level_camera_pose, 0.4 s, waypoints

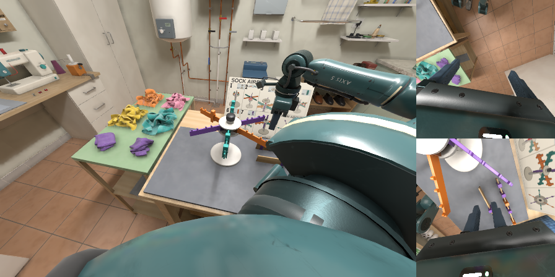R 246 326 418, 0 100 0, 43 0 90, 26. L -409 37 31, 0 100 0, -74 0 -67, 110. Base. Head -42 44. Camera 543, 0 69 72, 100 0 0
R562582354500600500543500590026 L398509258500600500426500433110 B500500500 E500500

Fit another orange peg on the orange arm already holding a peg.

R593602344500600500527500596026 E501500
